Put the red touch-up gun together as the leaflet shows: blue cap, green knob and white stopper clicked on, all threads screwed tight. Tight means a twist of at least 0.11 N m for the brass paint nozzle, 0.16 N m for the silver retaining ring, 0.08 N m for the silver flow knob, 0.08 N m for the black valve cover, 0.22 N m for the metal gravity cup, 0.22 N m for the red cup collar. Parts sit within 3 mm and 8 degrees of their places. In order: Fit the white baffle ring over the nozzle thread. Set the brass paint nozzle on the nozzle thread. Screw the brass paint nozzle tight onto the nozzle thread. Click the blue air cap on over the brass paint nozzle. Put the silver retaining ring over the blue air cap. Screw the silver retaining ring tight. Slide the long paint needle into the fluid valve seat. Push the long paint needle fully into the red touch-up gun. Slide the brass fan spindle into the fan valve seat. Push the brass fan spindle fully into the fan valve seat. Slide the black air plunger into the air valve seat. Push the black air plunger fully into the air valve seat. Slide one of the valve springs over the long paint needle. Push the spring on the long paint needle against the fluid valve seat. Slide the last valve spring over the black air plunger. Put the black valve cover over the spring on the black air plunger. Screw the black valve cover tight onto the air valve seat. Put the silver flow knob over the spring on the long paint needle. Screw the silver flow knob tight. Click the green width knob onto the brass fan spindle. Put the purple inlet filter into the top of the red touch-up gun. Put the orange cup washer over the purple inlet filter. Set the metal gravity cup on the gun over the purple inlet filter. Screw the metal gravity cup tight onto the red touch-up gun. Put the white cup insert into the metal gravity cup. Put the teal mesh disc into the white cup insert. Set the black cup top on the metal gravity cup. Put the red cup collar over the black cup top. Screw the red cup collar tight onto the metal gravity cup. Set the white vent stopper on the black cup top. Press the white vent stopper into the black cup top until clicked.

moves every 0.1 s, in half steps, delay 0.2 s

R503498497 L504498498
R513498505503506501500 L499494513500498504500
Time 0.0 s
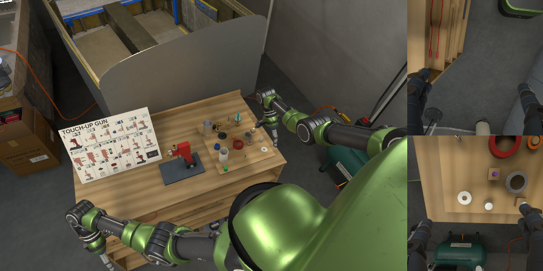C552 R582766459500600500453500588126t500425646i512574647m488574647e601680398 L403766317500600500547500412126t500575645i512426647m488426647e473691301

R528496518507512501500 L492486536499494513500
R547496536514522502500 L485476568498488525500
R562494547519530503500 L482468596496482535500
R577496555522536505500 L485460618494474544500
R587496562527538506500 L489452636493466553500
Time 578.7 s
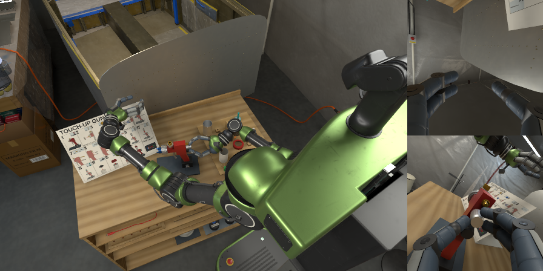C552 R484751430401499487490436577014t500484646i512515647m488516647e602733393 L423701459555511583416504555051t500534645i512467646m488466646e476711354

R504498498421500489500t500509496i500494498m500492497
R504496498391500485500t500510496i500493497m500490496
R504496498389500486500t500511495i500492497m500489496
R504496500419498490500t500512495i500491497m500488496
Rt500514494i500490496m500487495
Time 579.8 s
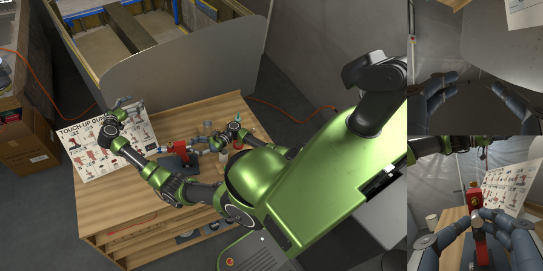C552 R484750429401500486486504599010t500486644i512513646m488515646e599732397 L423701459555511583416504555051t500534645i512467646m488466646e476711354

R504500498528500503500t500498500i500502500m500502500
R504500498565500508500t500497500i500503500m500503500
R504500498598502513500
R504500500617500516500
R504500500598500513500
R503498501562500507500
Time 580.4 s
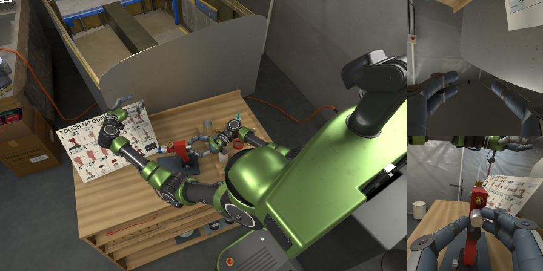C552 R484751429401499487488459591017t500483644i512517646m488518647e601733395 L423701459555511583417504555051t500534645i512467646m488466646e476711354

R502500499526500504500t500499500i500501500m500501500
Rt500498501
Ri500502501
hold
hold
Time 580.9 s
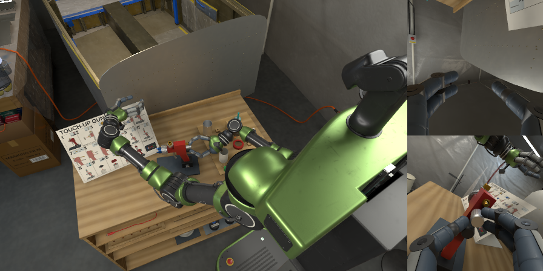C552 R484751429401499487490436576020t500481645i512518646m488519647e602733393 L423701459555511583416504555051t500534645i512467646m488466646e476711354

hold
hold
Rt500504500i500495500m500495500
R504498500497500499500
Rt500504500i500495500m500495500
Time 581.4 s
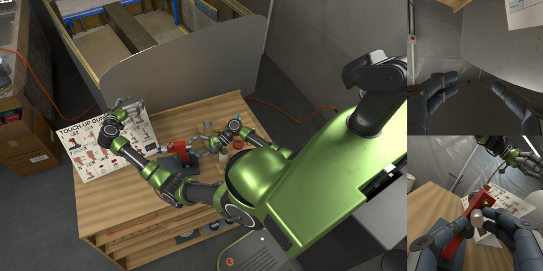C552 R484751429401499487490436576020t500481645i512518647m488518647e602733393 L423701459555511583416504555051t500534645i512467646m488466646e476711354

R504498498490500498500t500501499i500499499m500499499
R503498497461500496500t500506497i500495497m500495497
R503496497423500490500t500512495i500490496m500490496
R504496498393500486500t500514493i500488495m500488495
R504496498386500485500t500514494m500487496
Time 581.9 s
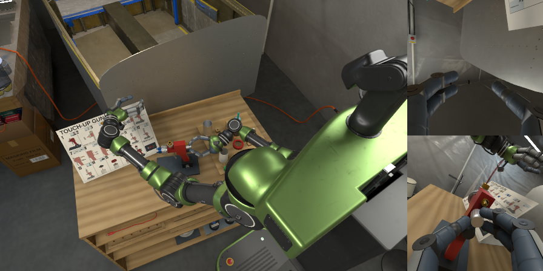C552 R484751429401500487489452587012t500486644i512514646m488515646e601733394 L423701459555511583416504555051t500534645i512467646m488466646e476711354

R504496500416498489500i500488495m500487495
R504498500454500494500
hold
Rt500514494
hold
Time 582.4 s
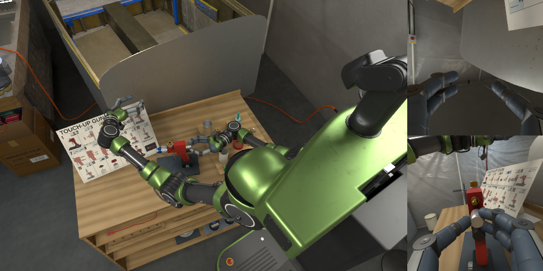C552 R484751429401500487487504599010t500486644i512513645m488514646e599732397 L423701459555511583416504555051t500534645i512467646m488466646e476711354

hold
R504498500503500501500t500507497i500494498m500494498
R504498500510500502500t500501500i500499500m500499500
R504500500542500505500t500498500i500502500m500502500
R504500498577500511500t500498500i500503500m500503500
R504500498608500515500
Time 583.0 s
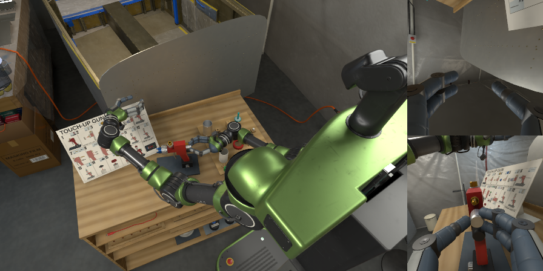C552 R484751429401500487487498599013t500485644i512515646m488515646e599732396 L423701459555511583416504555051t500534645i512467646m488466646e476711354

R504500498614500515500
R503498501586500510500
R503498501546500506500
hold
hold
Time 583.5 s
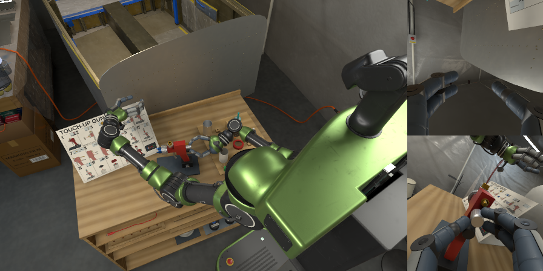C552 R484751430401500487490437577016t500484644i512517646m488518646e602733393 L423701459555511583417504555051t500534645i512467646m488466646e476711354

hold
R504498498500500500500
R504498498t500497502i500499501m500499501
Ri500497501m500496501
R504498498497500499500t500497501
Rt500503499i500498499m500498499
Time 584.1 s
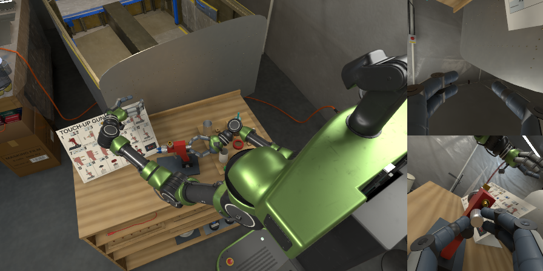C552 R484751430401500487490436576018t500482645i512517646m488517647e603733393 L423701459555511583416504555051t500534645i512467646m488466646e476711354

R502498499493500499500t500510496i500494497m500494497
R502498499465500496500t500517493i500489495m500489495
R503498497431500492500t500517493i500487495m500487495
R504498498398500487500m500486494
R504498498386500485500
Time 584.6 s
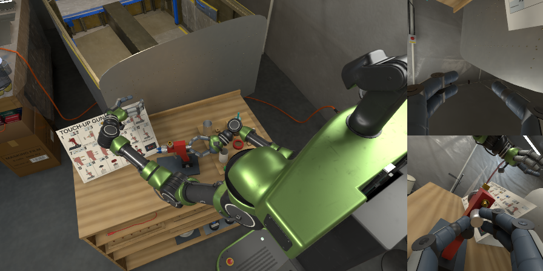C552 R484751429401500487489445582011t500486644i512513645m488515646e602733394 L423701459555511583416504555051t500534645i512467646m488466646e476711354

R504498500409498488500
R504498498447498493500i500488495
hold
hold
hold
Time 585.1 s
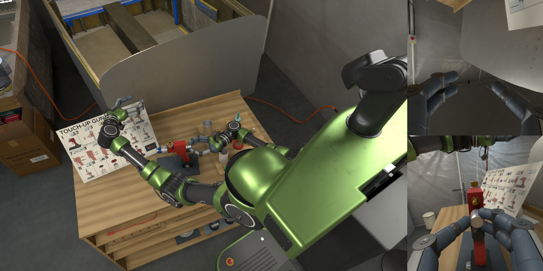C552 R484750429401500487487503599010t500486644i512513645m488514646e599732397 L423701459555511583416504555051t500534645i512467646m488466646e476711354

Rt500512495i500490496m500488496
R504500498510500502500t500505498i500496498m500495498
R504500498542500505500t500499500i500501500m500501500
R504502500579500511500t500498500i500502500m500502500
R504500500608500515500t500498500i500502500m500502500
R504500500615500517500
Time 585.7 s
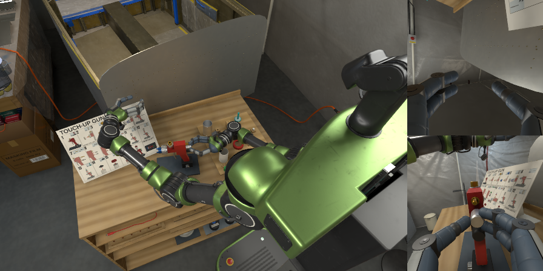C552 R484751429401500487487492599013t500485644i512515646m488515646e600732396 L423701459555511583417504555051t500534645i512467646m488466646e476711354

R502498499585500513500
R502498499546500506500
Ri500499500
hold
hold
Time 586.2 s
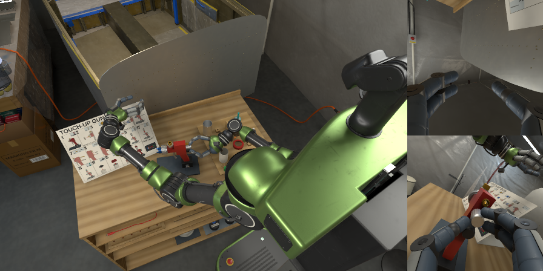C552 R484751429401499486490436576016t500484644i512517646m488517646e602733393 L423701459555511583417504555051t500534645i512467646m488466646e476711354

hold
Rt500501502i500497501m500496501
R504498498498500501500
R504498498496500500500t500502501i500501500m500496500
R504498498488500499500t500502499i500498499m500497499
R502498499458500495500t500509496i500492497m500492497
R502498499423500490500t500510495i500490496m500490495
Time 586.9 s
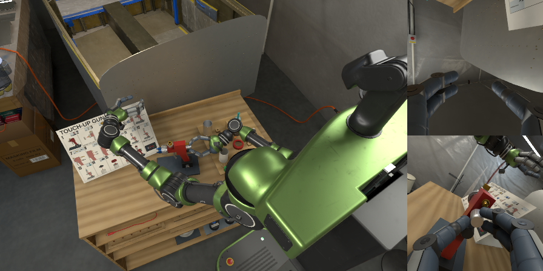C552 R484751430401500487490437577014t500484646i512516647m488516647e602733393 L423701459555511583416504555051t500534645i512467646m488466646e476711354

R504498498395500486500
R504496498388500484500t500511496i500490497m500489496
R504498498416500489500t500513495i500489496m500489496
Rt500514494i500488496m500487495
Rt500516493i500487495m500486495
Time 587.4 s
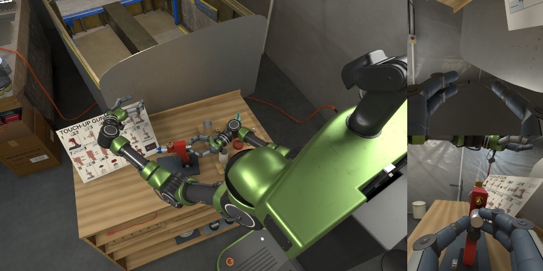C552 R484751429401500487487491599010t500486644i512513646m488514646e599732396 L423701459555511583416504555051t500534645i512467646m488466646e476711354

hold
hold
Rt500512495i500490496m500489496
R504500498507500501500t500504499i500496499m500496499
R504500498542500505500t500499500i500501500m500501500
R504500498579500511500t500498500i500502500m500502500
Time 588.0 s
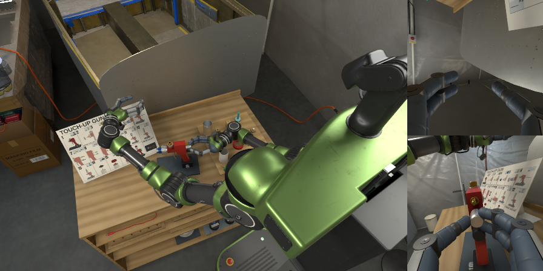C552 R484751429401500487487503599011t500486644i512513646m488514646e599732397 L423701459555511583416504555051t500534645i512467646m488466646e476711354

R504500498609500515500t500497500i500503500m500503500
R504500500614500515500
R503498501586500512500
hold
Rt500499500i500501500m500502500
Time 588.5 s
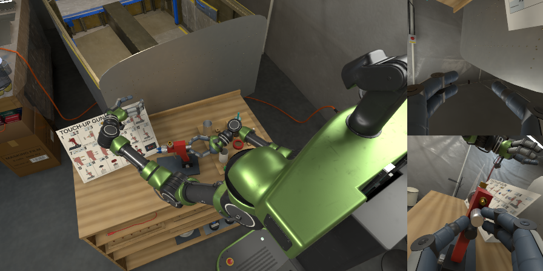C552 R484751429401499487490442581018t500482645i512517646m488517647e602733393 L423701459555511583417504555051t500534645i512467646m488466646e476711354

Ri500502500
Rt500499500
Ri500501500
R504498498t500500501i500498500m500497500
Rt500503501i500495500m500495500
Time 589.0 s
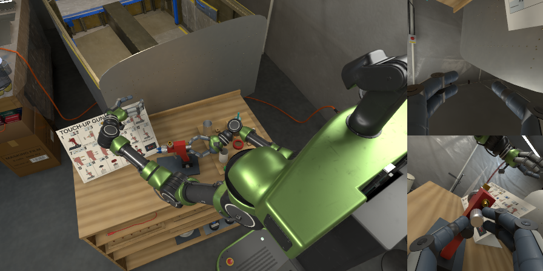C552 R484751430401499487490436576020t500481645i512519646m488519647e602733393 L423701459555511583416504555051t500534645i512467646m488466646e476711354

R504498498497500499500m500495500
Rt500501500i500499500m500499500
R502498499493500499500t500505498i500496499m500495498
R504498498467500495500t500511495i500492497m500491496
R503498497431500492500t500510496
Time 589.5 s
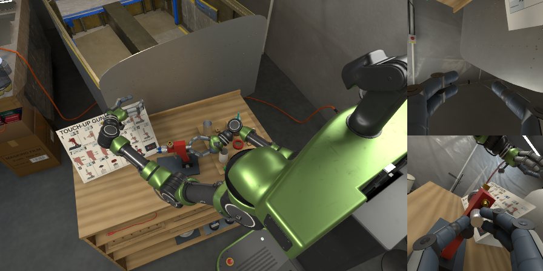C552 R484751430401500487490437577015t500484645i512515647m488516647e602733393 L423701459555511583416504555051t500534645i512467646m488466646e476711354

R504498498398500487500t500510495i500492496m500490496
R504498498384498486500t500511495i500491496m500490496
R505498498409498488500t500512495m500489496
R505498498447498493500t500513494i500489496m500488495
R505498498479500498500t500514494i500488496m500487495
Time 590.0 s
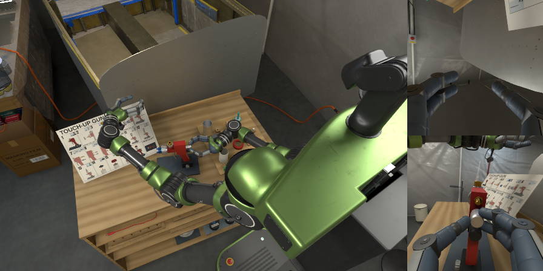C552 R484751429401500487487495599011t500486644i512514646m488514646e599732396 L423701459555511583416504555051t500534645i512467646m488466646e476711354

hold
Rm500486495
Ri500489495
Rt500509496i500493497m500492497
R504500498503500501500t500501500i500499500m500498500
R504500498519500503500t500499500i500501500m500501500
R504500500553500507500t500497500i500502500m500502500
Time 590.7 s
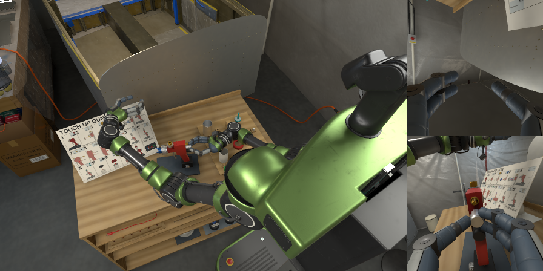C552 R484751429401500487487504599011t500486644i512514646m488515646e599732397 L423701459555511583416504555051t500534645i512467646m488466646e476711354

R504500500588500511500i500502500m500502500
R504500500614500515500
R504500498608500515500m500501500
R502498499575500510500
Ri500501499
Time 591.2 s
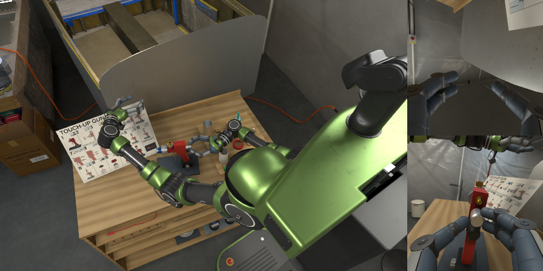C552 R484751430401500487489456589017t500483644i512517646m488517646e602733394 L423701459555511583417504555051t500534645i512467646m488466646e476711354

Ri500501500m500501500
hold
hold
Rt500497502m500499500
Rt500501501i500496500m500495500
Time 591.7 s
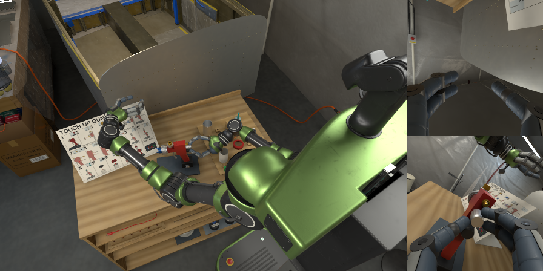C552 R484751429401499487490436576018t500483644i512518646m488518647e602733393 L423701459555511583416504555051t500534645i512467646m488466646e476711354

R504498498497500499500t500502501
R504498498496500500500t500504500i500496500m500495500
R504498498493500499500t500504500i500496500m500500499
R504498498481500497500t500504498i500497499m500495498
R504498498467500495500t500510496i500492497m500490496
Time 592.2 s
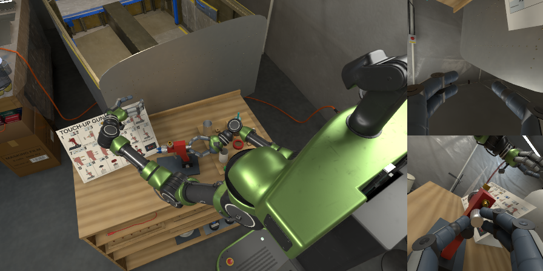C552 R484751430401500487490437577014t500484645i512515647m488516647e602733393 L423701459555511583416504555051t500534645i512467646m488466646e476711354

R502498499454500494500t500512495i500491496m500488496
R504498498447500493500t500511495
R504498498442500493500i500491497m500488496
R504498498442500493500t500512495
R504498498442498493500t500513494i500489496m500486495
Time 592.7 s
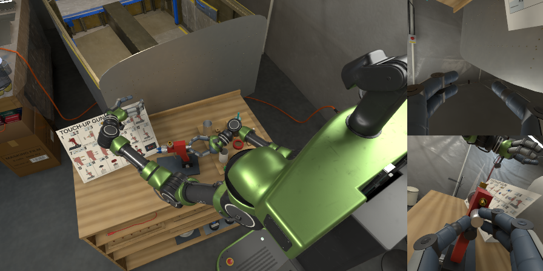C552 R484751429401500487488460591010t500486644i512513646m488514646e601733395 L423701459555511583416504555051t500534645i512467646m488466646e476711354

R504498498445498494500t500515493i500488495m500485494
R504498498461498496500t500516493i500487495m500484494
Ri500488495
R504500498493500499500
hold
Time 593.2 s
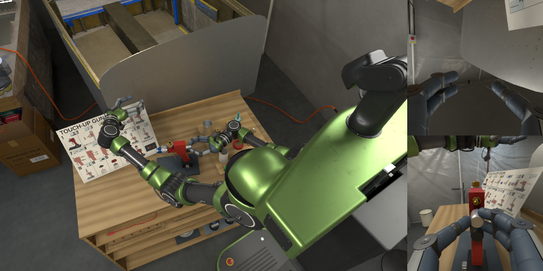C552 R484751429401500487487496599010t500486644i512512646m488514646e599732397 L423701459555511583416504555051t500534645i512467646m488466646e476711354

hold
Rt500512495i500491496m500488495
Rt500504499i500497499m500496499
Rt500499500i500501500m500501500
Rt500498500i500502500m500502500
Rt500497500i500503500m500503500
Rt500497500i500503500
Rm500502500
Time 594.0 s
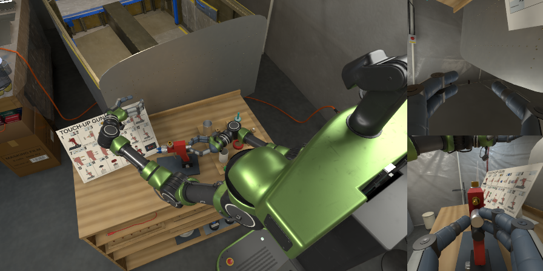C552 R484751429401500487487498599014t500484644i512515646m488517647e599732397 L423701459555511583416504555051t500534645i512467646m488466646e476711354

Rt500499500
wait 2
R504498500i500500499
R509498500
R516498502
R522498501
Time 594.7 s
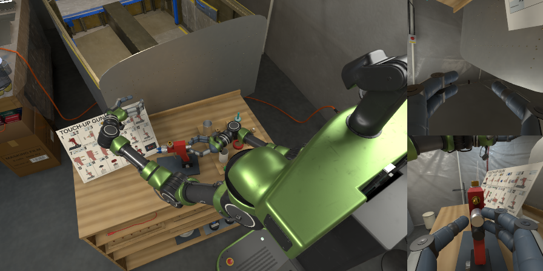C552 R484751429401500487487498599019t500482645i512518646m488519647e599732397 L423701459555511583416504555051t500534645i512467646m488466646e476711354

R529498502
R532498503t500499500i500501501m500501500
R529498502t500498501i500502501
R521498502
Rt500498501
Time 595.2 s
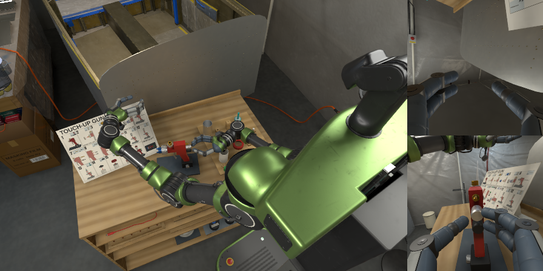C552 R489751430401500487487498599020t500481645i512518646m488520647e603733395 L423701459555511583417504555051t500534645i512467646m488466646e476711354

R506498499
hold
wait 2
R525498506501502497500
R545500513500504491500
R552502523498510477500
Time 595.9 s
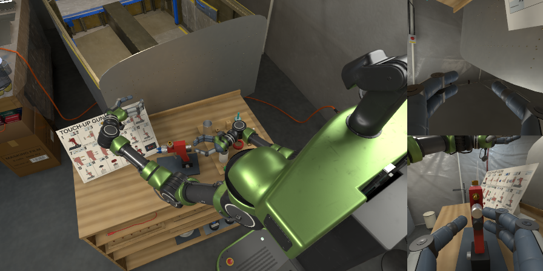C552 R491751430401500487487498599023t500480646i512519646m488520647e604733394 L423701459555511583416504555051t500534645i512467646m488466646e476711354

R545502528499516463500
R533504529495522450500
R530508528492526442500
R529508522487528438500
R532510517483530437500
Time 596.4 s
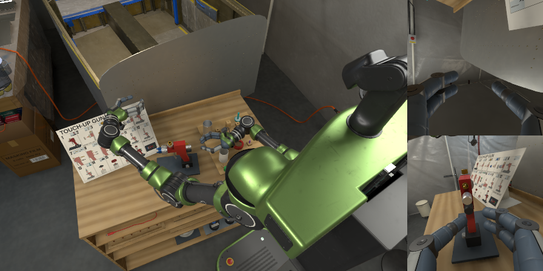C552 R499752436404526497498502600023t500480646i512519646m488520647e610735390 L423701459555511583417504555051t500534645i512467646m488466646e476711354

R534508507481534438500
R536510502478536440500
R540510491476538441500
R542510486475538443500
R545508478473540444500
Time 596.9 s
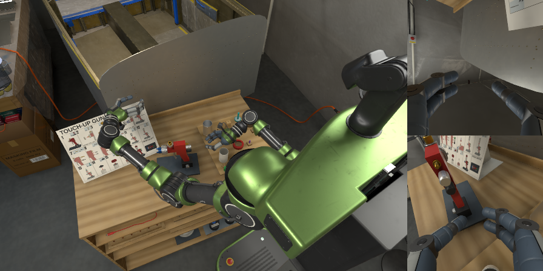C552 R507756438426566511525511596023t500480646i512519646m488520647e611736387 L423701459555511583417504555051t500534645i512467646m488466646e476711354

R546508471474540446500
R547508464472542447500
R548510456472542447500
R550512449472544447500
R548516446473544449500
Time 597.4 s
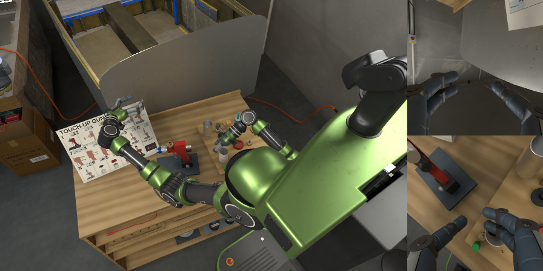C552 R516759432461591513556513582023t500480646i512519646m488520647e611736385 L423701459555511583417504555051t500534645i512467646m488466646e476711354

R546522440473542451500
R542532442478536455500
R531550456483526468500
R519564474491516480500
R510566489
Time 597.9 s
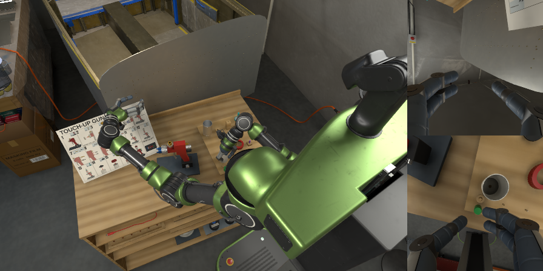C552 R526764421496600502579502561023t500480646i512519646m488520647e610736384 L423701459555511583416504555051t500534645i512467646m488466646e476711354

R505554496
R504534498
hold
hold
hold
